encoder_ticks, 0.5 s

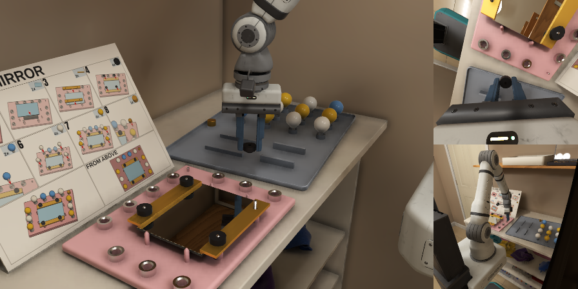R joints -15 25 121 -1 34 -105, 488 115 95, 0 0 -100, 86 51 0, 26. Torso joints 510. Base. Camera 59 841 475, 52 -74 -41, -82 -58 0
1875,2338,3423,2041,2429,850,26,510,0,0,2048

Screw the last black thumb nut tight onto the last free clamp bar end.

1700,2313,3471,2054,2413,767,0,510,0,0,2048
